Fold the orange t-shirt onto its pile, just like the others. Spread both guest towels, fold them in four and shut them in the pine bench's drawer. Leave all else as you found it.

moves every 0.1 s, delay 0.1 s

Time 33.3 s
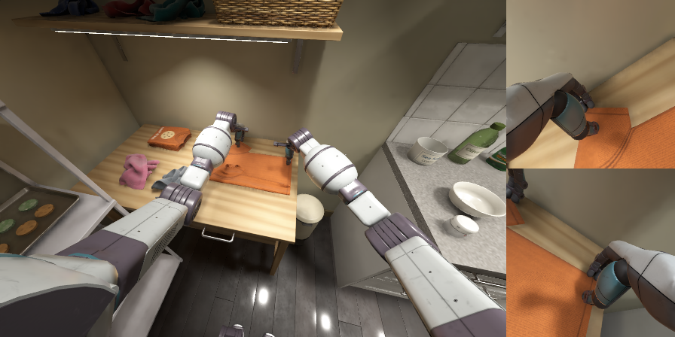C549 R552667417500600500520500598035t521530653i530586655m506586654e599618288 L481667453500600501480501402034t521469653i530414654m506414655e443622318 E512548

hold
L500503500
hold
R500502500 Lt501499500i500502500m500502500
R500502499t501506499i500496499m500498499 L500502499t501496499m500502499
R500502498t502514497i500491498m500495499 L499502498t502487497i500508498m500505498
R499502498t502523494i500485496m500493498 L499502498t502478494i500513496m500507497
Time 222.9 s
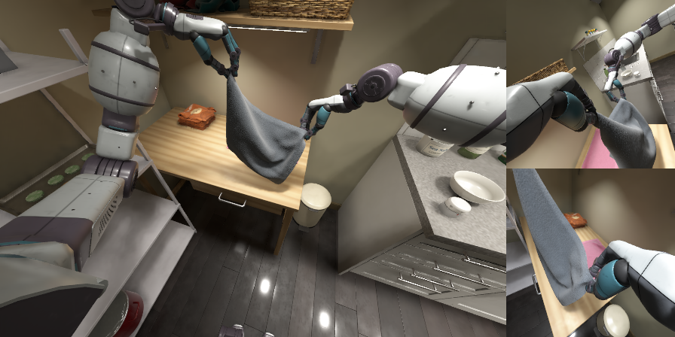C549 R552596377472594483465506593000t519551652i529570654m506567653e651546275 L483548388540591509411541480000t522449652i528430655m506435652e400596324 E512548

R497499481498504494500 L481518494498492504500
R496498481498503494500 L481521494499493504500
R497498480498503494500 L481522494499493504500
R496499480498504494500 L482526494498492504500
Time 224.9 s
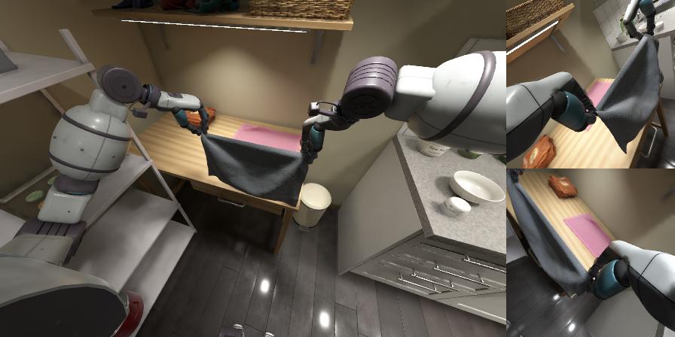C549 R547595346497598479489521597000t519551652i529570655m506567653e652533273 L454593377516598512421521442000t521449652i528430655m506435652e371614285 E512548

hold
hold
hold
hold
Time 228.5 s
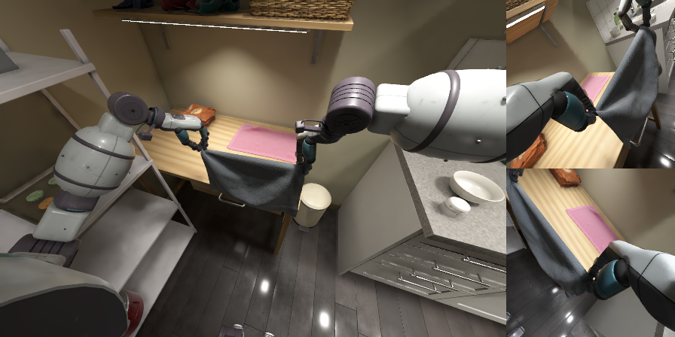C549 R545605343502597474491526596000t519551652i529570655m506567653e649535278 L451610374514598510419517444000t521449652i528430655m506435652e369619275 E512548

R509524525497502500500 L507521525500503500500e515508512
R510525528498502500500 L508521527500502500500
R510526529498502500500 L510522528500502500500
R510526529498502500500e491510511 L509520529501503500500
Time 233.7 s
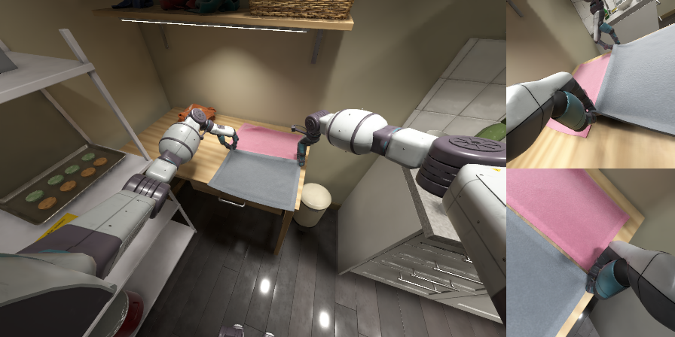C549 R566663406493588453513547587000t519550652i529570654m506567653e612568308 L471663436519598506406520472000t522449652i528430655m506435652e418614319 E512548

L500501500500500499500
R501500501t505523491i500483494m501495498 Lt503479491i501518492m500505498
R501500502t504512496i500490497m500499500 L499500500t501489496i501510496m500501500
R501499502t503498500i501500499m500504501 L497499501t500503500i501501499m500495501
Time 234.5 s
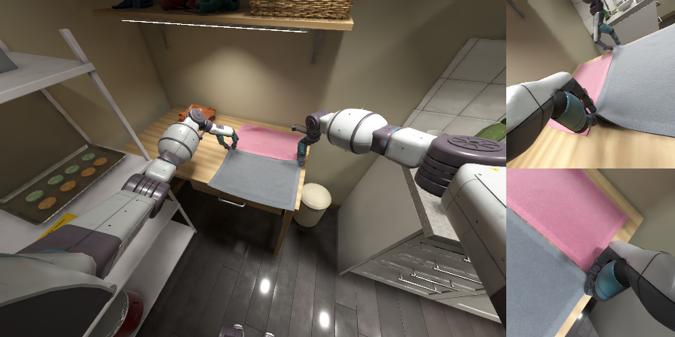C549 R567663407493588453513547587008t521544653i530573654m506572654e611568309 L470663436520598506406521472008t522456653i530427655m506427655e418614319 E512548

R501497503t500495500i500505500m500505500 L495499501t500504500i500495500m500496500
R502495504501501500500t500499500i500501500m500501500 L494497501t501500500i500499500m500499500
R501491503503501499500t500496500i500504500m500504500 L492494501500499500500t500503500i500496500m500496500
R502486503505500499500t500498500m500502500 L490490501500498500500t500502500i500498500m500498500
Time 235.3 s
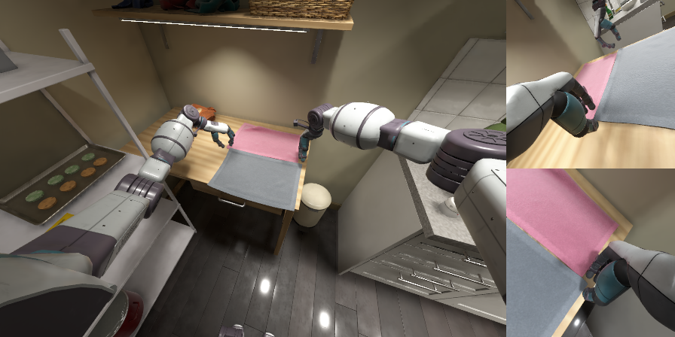C549 R568655410494591460514541590025t521535653i530581655m506581654e615562308 L463657437520598506407521469025t521464653i530419655m506419655e413613319 E512548

R498489493505499499500m500503500 L497489493499492502500
R495491485506498499500 L497490487498490503500t500501500m500499500
R493489478507498500500 L496488481498490502500t500501500i500499500m500499500
R489490469506499500500 L495488474499490502500
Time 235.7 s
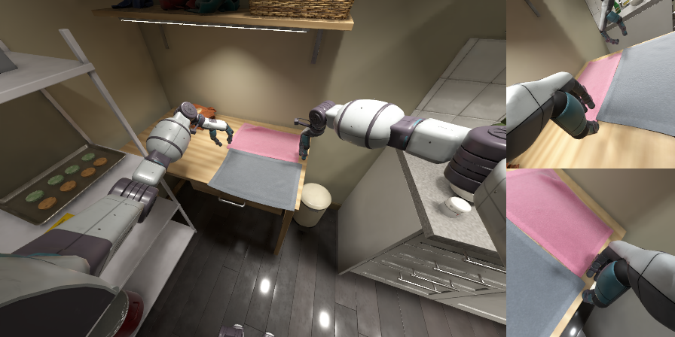C549 R567651409495594466513535593032t521532653i530584655m506584654e621559304 L462653435517598507409519462031t521468653i530416655m506416655e408615315 E512548

R486492462506499500500e526490480 L493490468499489503500
R484493457506499499500e526490480 L493490463498489503500
R483493453506499499500e525492479 L492490460498490502500
R482495451505498499500i500501500m500501500e523497479 L491493457497490502500
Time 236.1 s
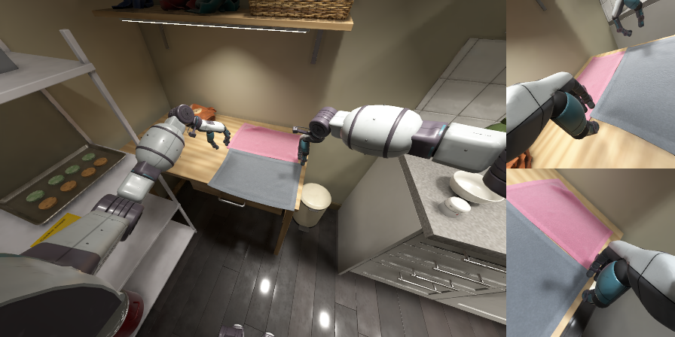C549 R562646394497597477512524596032t521531653i530584655m506584654e632555296 L459648423512599507417514447032t521468653i530416655m506415655e398621303 E512548

R482494450505498500500e520498479 L491492457497490503500
R482494450505499500500e518500480 L491493457497490503500
R483497451505499499500e515503482 L491496458498490503500
R484498454505498499500e513504485 L491497460498490502500
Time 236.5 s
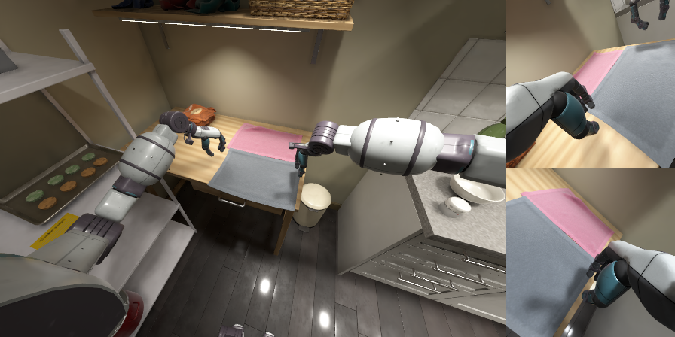C549 R555644375498599485510515598033t521531653i530585655m506585654e641554287 L455645405507600505425509435033t521468653i530416655m506415655e386625289 E512548

R485498459505498499500e510504487 L492497464497490503500
R487500463505499500500e508506489 L493500467497490503500
R489501468504499500500 L494500471497491502500
R490505470504499500500 L494503472497491501500
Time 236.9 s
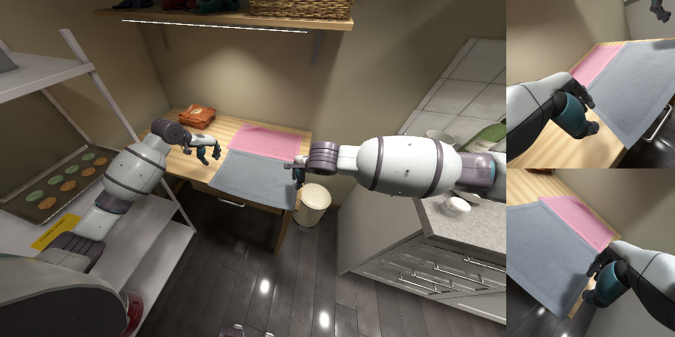C549 R549643358499600494508506599033t521531653i530585655m506585654e646556281 L451643390502600504435504424033t521468653i530416655m506415655e379627277 E512548

R491505472504498499500 L494503474498492502500
R492504478503499499500 L496503479498494502500
hold
R499501498500500500500 L499501498499499500500
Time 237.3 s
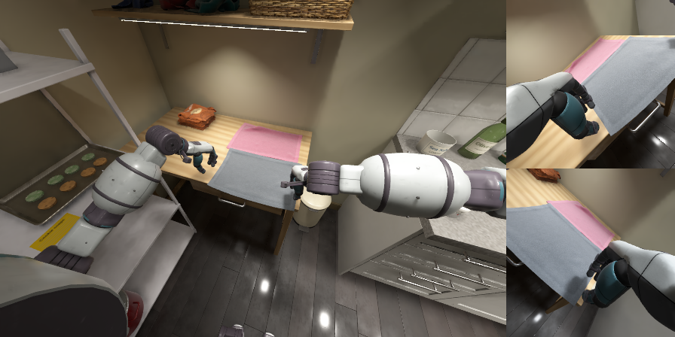C549 R545644347500600500506500600033t521531653i530585655m506585654e648560278 L449645379500600501444501417033t521468653i530416655m506415655e375628268 E512548

hold
hold
R500500500
hold
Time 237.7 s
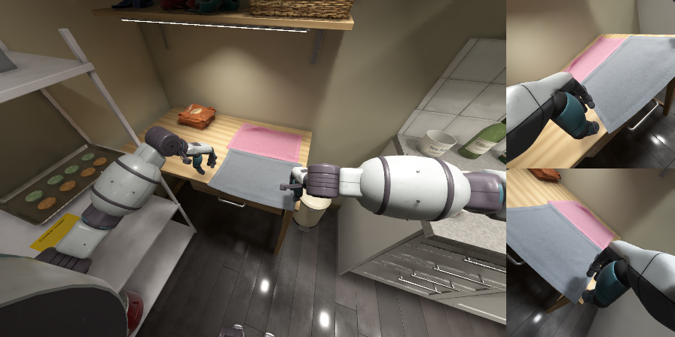C549 R545645346500600500506500600033t521531653i530585655m506585654e648561277 L449645378500600500445500417033t521468653i530416655m506415655e375628267 E512548

R500506498e499501501 L501506498500499500500
R500518496501502500500e498509501 L502518496501498500500
R499527495501503500500i500499500m500499500e496516500 L503527494501497499500m500501500
R499528494501503500500e495519500 L503528493501497499500
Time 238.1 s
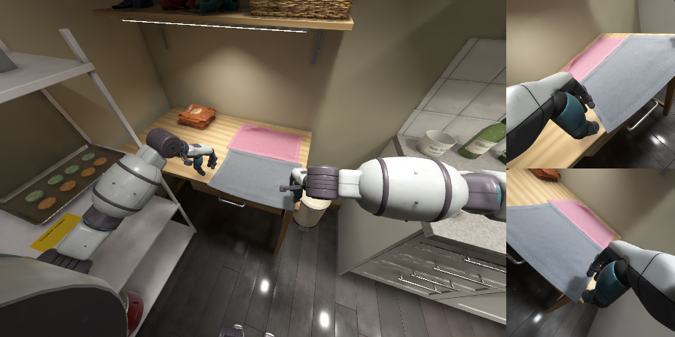C549 R545647345500600500507500600033t521531653i530585655m506585654e647562278 L449648378500600500446500416033t521468653i530416655m506415655e375629266 E512548

R499524495502503500500t500501500e496516499 L502523495501497499500t500499500i500501500
R500524494502503500500m500499500 L502524494501497500500
R500520496502503500500i500499500 L501520496502497500500m500501500
R500518498501503500500 L501518497502497499500
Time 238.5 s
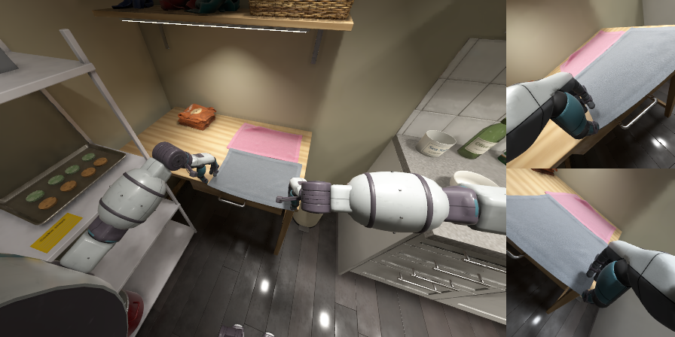C549 R545658343500600502512498599032t521532653i530584655m506584654e646569278 L450658376501600502449502414031t521468653i530416655m506416655e377633260 E512548

R500516499 L501516499
R500514499 L500514500500499500500
R500511500e497505502 L500511500
R499510500e497504503 L500510499
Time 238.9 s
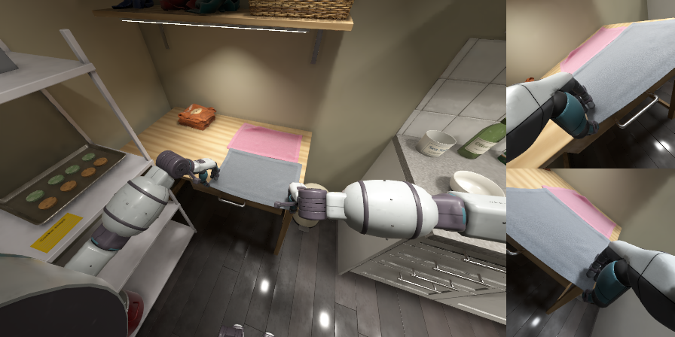C549 R545665343500600503514497599031t521532653i530583655m506584654e644574277 L451665375502600503452504412030t521468653i530417655m506417655e379636256 E512548

R499506500501501500500e497503502 L500507500
R500503499
R500503499500500500500
Li499500500
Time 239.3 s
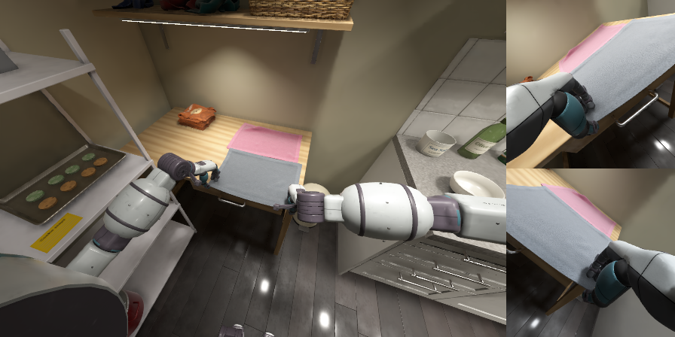C549 R545667343500600504515496599030t521532653i530583655m506583654e644575278 L451667375502600503452504412030t521468653i530417655m506417655e379636255 E512548

L500501500
hold
R500503500 L500502500
Rt500502500i500499500m500499500 L500503500t500498500i500502500m500502500
R500503501 L500503501t501496499
Rt501507498i500496499m500498499 L501503502t500498500
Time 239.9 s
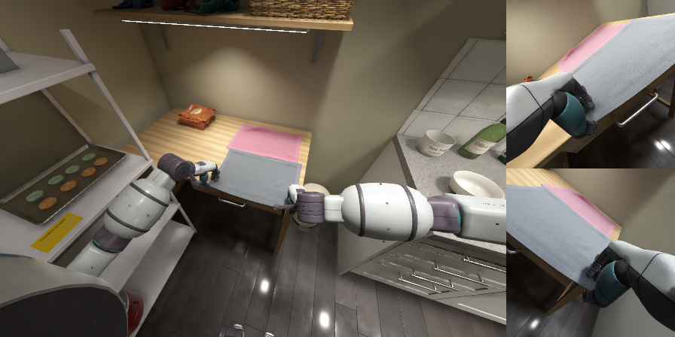C549 R545667343500600505515495599030t521533653i530583654m506583654e644575278 L451668375502600503452504412030t521467653i529417655m506417655e379636255 E512548

R500503502t500502500i500498500m500498500 L501503502t500499500
R500503502t500502500m500500501 L501502502t501492498i500505498m500502499
R500503502t500509498i500494499m500498500 L501502502t501483495i500511497m500505498
R500503502t500500501i500500501m500499501 L501502503t502476492i500515495m500507497
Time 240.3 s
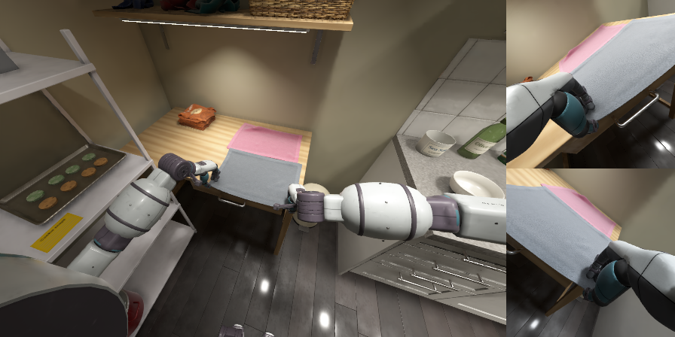C549 R545667344500600504515496599023t522536653i530580654m506581654e644575278 L451668376502600503452504412023t522464653i529420654m506420654e380637256 E512548

R500503503t500502501i500497501m500497501 L501502503t502480493i500513496m500507498
R501503502t500500501i500498501m500497501 L501501503t502487495i500509497m500505499
R501503502t500503500i500497501m500496501 L502500503t502490497i500508498m500504500
R501503502t500509498i500496499m500498500 Li500509498
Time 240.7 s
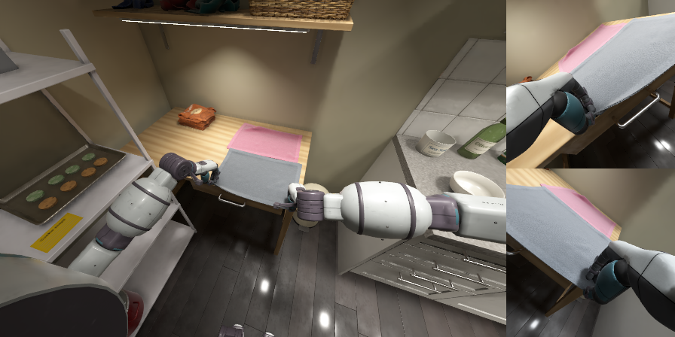C549 R545667345500600504515496599016t522540653i529576654m506577654e643575278 L451668376502600503452503412000t522446648i530430651m506426652e380637256 E512548

R500504502t501519494i500489496m500495498 L502501503t502488496i500510497m501505499
R500504502t503527490i500483493m500492496 Lt502487495i500511496m501506498
R501503502 L502501503m500506498
R501502503t502514494 Lt502486495i499510496m500506498
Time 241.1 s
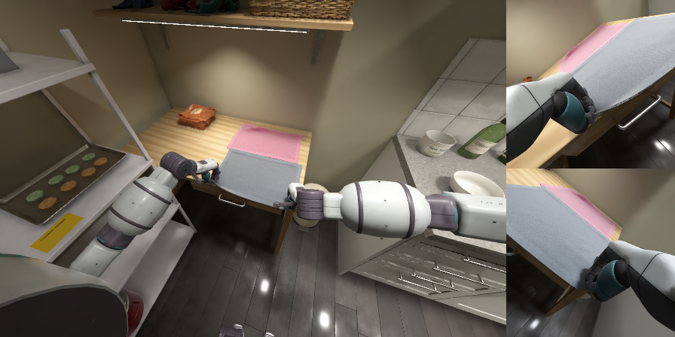C549 R545668346500600504515496599000t522555649i530567652m506571652e643575279 L452668377502600503452503412000t523446649i530432652m506428652e381637257 E512548

R501502503t502515494m500497500 L501502503
R501502503i499488496 L501502503i499511496m500506498
Lt502485494m500507498
Rt503516493i499487495m501498499
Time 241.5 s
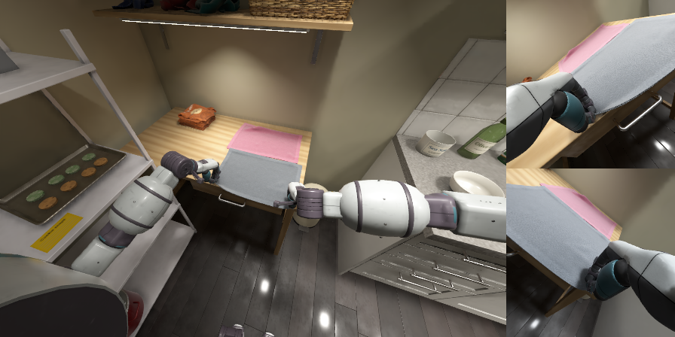C549 R545668347500600504515496599000t521556649i530568652m506566651e643575279 L452668378502600503452503412000t522446649i529432652m506429653e381637258 E512548

Ri500486495m501497499 Li500512496
Lt502484494
Lm501507497
R501501500t503517493 L500501501t502483493i499512495
R501496501499500500500 L500495502t503482493m501508497
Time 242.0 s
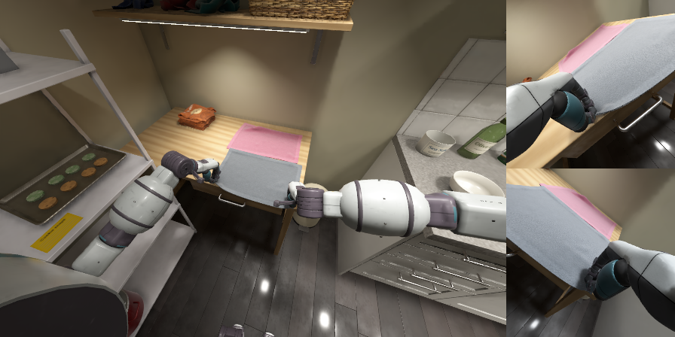C549 R545667347500600504515496599000t522555650i531567653m507565651e643575279 L452668378502600503452503412000t522446650i530434653m506430653e381637258 E512548

R501489503498500500500 L500489503499500501500e502500506
R501484504498500500500t503517493m500498499 L500483503i500513495
R501483503498500500500i498486494e501486504 L501482503498500501500
R501483502498500500500m500497499 L501482502t503482492
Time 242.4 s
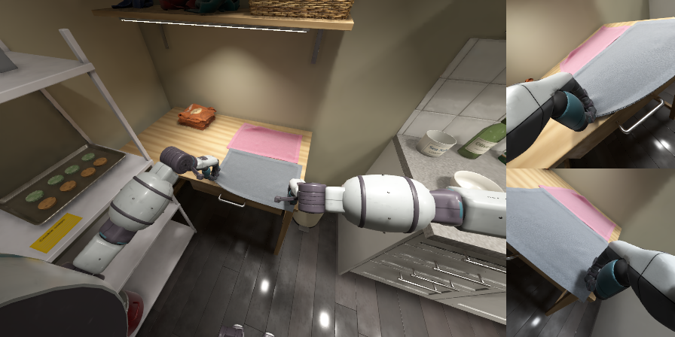C549 R545663347500600502515498599000t521556650i531567653m507565651e644573279 L452663379501600502452502412000t522445650i530433653m506431653e382637260 E512548

R500483502498500500500t500493503i500500501m499503503 L501484503i499514494m500508497
R500490502t501495503i501499501m499501503 L500490502499499500500
Rt501497503i501497501m499500503
Rt501500500i500498499m500501500
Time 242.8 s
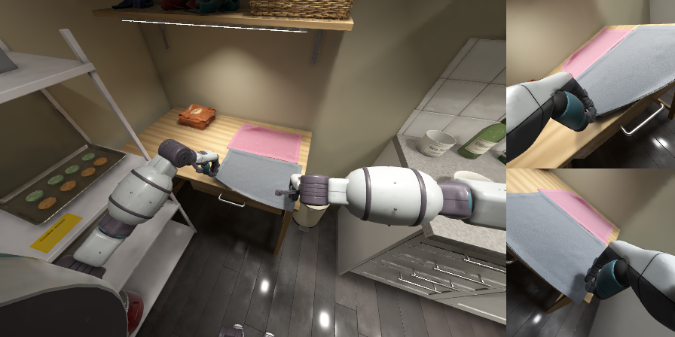C549 R546657348500600500515500599000t521551652i530568655m506567654e644568280 L453657380500600500452501412000t521446650i529433653m505431654e382635264 E512548

Rt502513495i499490496m501496498 Lt503481492
Rt503524490i499483493m501492496
Rt503519493i499486495m500493498
Rt502510497i499492497m500497499 Lm501508496
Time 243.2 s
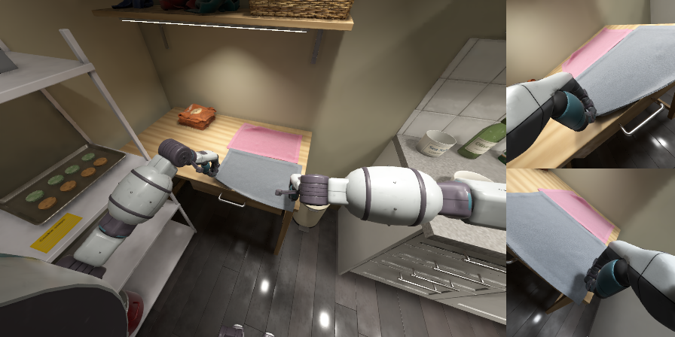C549 R546657348500600500515500599000t521555652i531565654m506563653e644568280 L453657380500600500452500412000t521446650i529433653m505431654e382635264 E512548

R499500496503500499500t501507498i499494498m500499500 L500500500
R497501489509501498500t501501499i500498499m500502500
R495502482513502497500t500495500i501503500m500505501
R494503481516502497500t500488501i500508501m500509501
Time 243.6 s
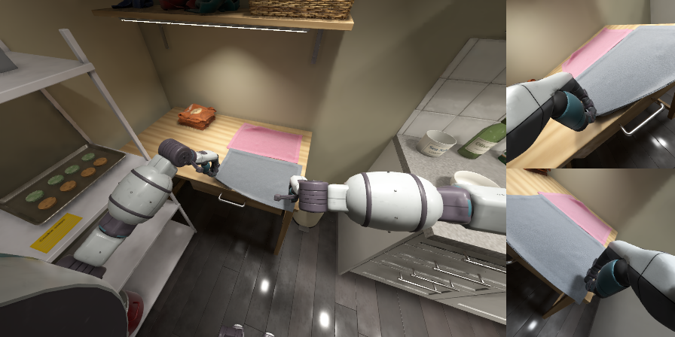C549 R545658346502600507516492598000t520553652i530566655m506564653e645570279 L453657380500600500452500412000t521445650i529433653m505431654e382635264 E512548

R494503483516502496500t500493501i500504501m500504501e495522496
R495505485516502496500t500493500i500505500m500505500e493522498
R495505487517502497500t501497500e492523499
R496508488516502497500t501494500i500506500m500506500e491526498
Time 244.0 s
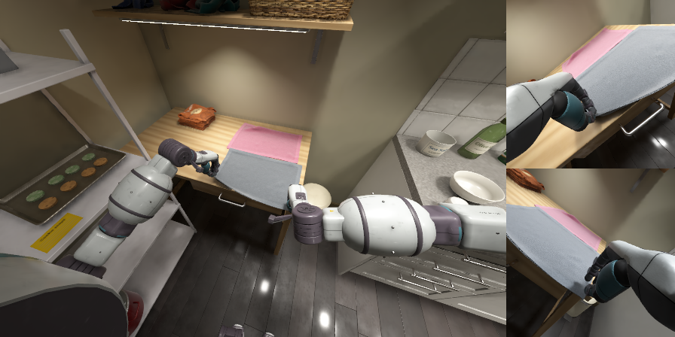C549 R543658340507595529517470594008t520544653i531572655m506571654e643579277 L453657380500600500452500412000t521445650i529433653m505431654e382635264 E512548

R497508489516502496500t501498500i500503500m500503500e489526498
R498507491517503496500t500496500i499505500m500505500e487524499
R498509492517502496500i499502499m500503500
R498510494516502496500t500495501i499504500m500505501
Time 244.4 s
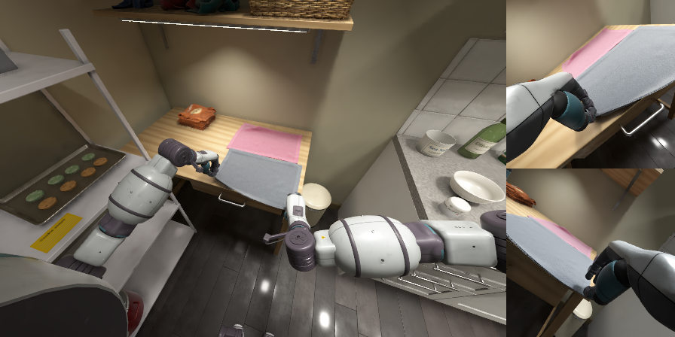C549 R542661337512586550519449584018t521539653i530577655m506577654e639588276 L453657380500600500452500412000t521445650i529433653m505431654e382635265 E512548

R498511495516502496500t500497500i500502500m500503500
R499510496516502497500t500495500i500505500m500505500e488531490
R499511498514502497500e491534483
R501514500510502498500e493532479
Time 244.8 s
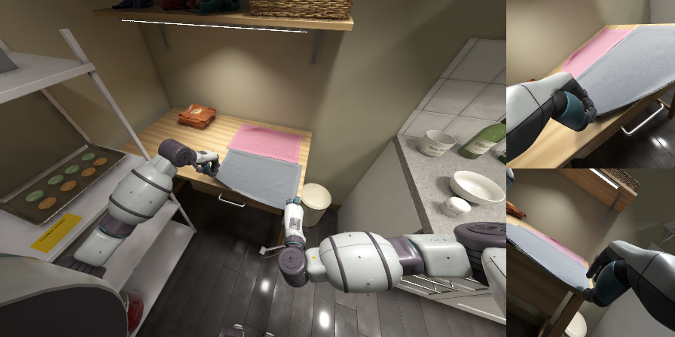C549 R541664336517573567518431570027t521534653i530582654m506582654e634599274 L453657380500600500452500412000t521445650i529433653m505431654e382635264 E512548

R501515503507502498500e494526482
R502515505506501498500e495519485
R502512506504501499500e496514489
R504506509e500508491
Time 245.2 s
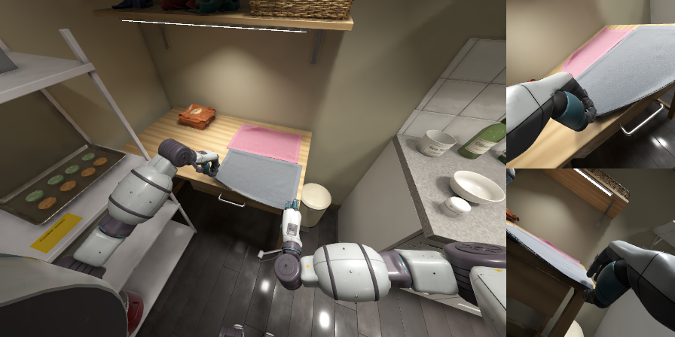C549 R542668337520566573517425564030t521533653i530583654m506584654e632610267 L453657380500600500452500412000t521445650i529433653m505431654e382635264 E512548

R504502510e502504494
R504500512
R504500510
R503500506
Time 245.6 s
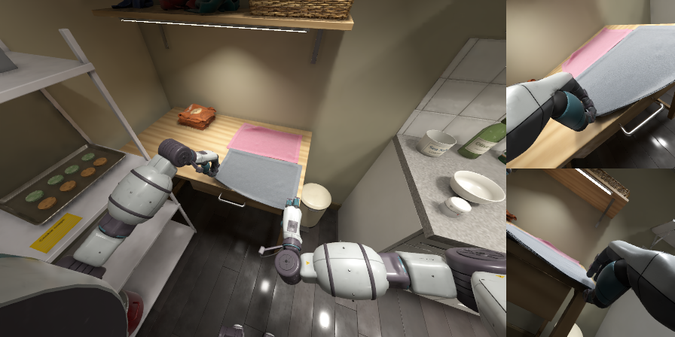C549 R543670341521565574518424562030t521533653i530584654m506584654e632612264 L453657380500600500452500412000t521445650i529433653m505431654e382635264 E512548

hold
R499500500
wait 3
Rt501502500i500498500m500498500
R500499499t501504500m500499500
R500498498t501512498i500493499m500496499
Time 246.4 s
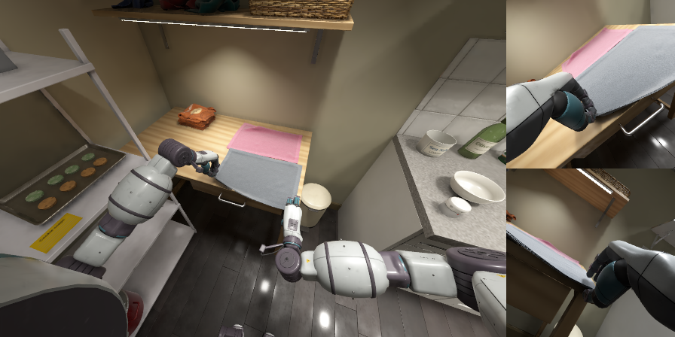C549 R544670342521565573518424562029t521534653i530583654m506583654e632611265 L453657379500600500452500412000t521445650i529433653m505431654e382635264 E512548

R500498498t500502500i500499500m500498500
R499498499t500502500i500497500m500495500
R499498499i500499500m500499500
R500498499t501509498i500493499m500497499
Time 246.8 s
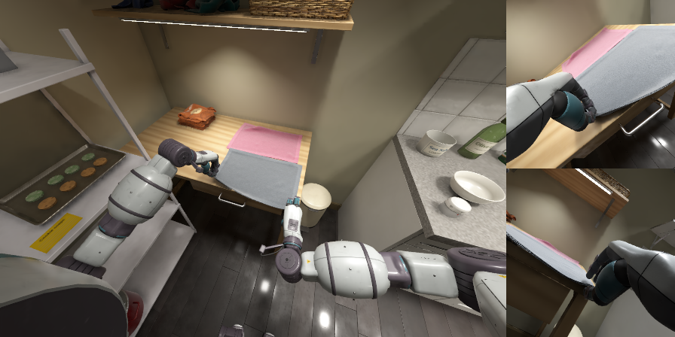C549 R543669342521565573518424562020t521539652i530579654m506579654e632611264 L453657380500600500452500412000t521445650i529433653m505431654e382635264 E512548

R500498499t500500501i500499500m500498500
R500498499t500501501i500498501m500496501
R500498500t499499502i500498501
R500498500t500503500m500495500
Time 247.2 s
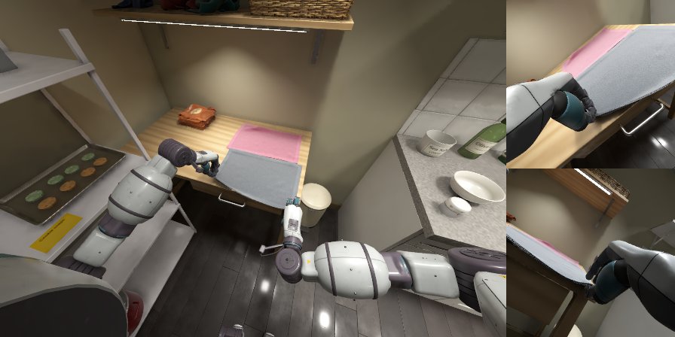C549 R543668341521565573518424562015t522541653i530576654m506576654e632611264 L453657380500600500452500412000t521445650i529433653m505431654e382635264 E512548

R500498500t500505500i500495500m500494500
R500498500t500505500i500495500m500494500
Rt500504500i500495500m500495500
R500499500t500505500i500494500m500494500
